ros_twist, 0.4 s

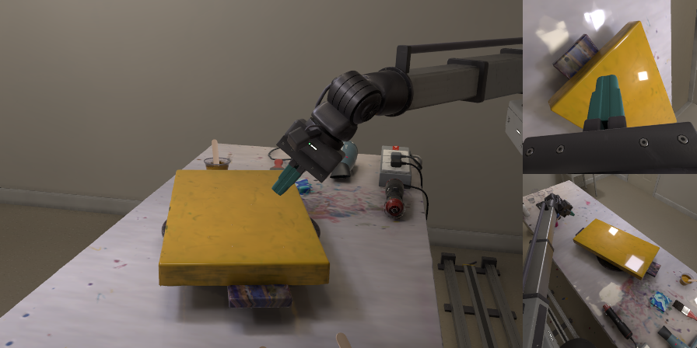R 615 745 262, 58 10 -81, 82 -10 57, 0. Base. Camera 440 1720 567, 20 -94 -28, -98 -22 3

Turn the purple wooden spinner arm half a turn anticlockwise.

twist: {linear: {x: 0.000, y: 0.009, z: -0.001}, angular: {x: 0.01, y: -0.01, z: -0.02}}
gripper: {position: 0.000}
cmd_vel: {linear: {x: 0.000, y: 0.000}, angular: {z: 0.000}}
